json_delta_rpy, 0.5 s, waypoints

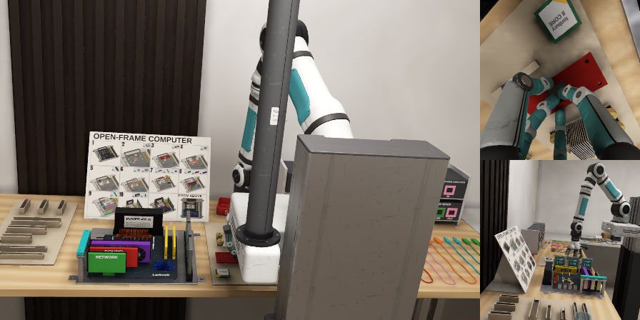R 400 138 30, 0 0 -100, 100 1 0, 52, tips 0 -30 148, 8 -3 147, 20 30 148, -21 29 148, -8 -2 147. Base. Camera -950 377 805, 93 -15 -33, -12 -99 9

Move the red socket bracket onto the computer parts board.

{"arm": {"position": {"x": 0.0, "y": 0.0, "z": -0.6}, "grip": 0.42, "thumb": {"thumb_x": 0.0, "thumb_y": -10.2, "thumb_z": -2.5}, "index": {"index_x": 0.0, "index_y": 0.0, "index_z": 0.2}, "middle": {"middle_x": 4.0, "middle_y": 6.0, "middle_z": 0.0}, "ring": {"ring_x": -4.0, "ring_y": 6.0, "ring_z": 0.0}, "little": {"little_x": 0.1, "little_y": 0.1, "little_z": 0.0}}, "base": {"forward": 0.2, "left": 0.1, "turn_left": 0.0}}
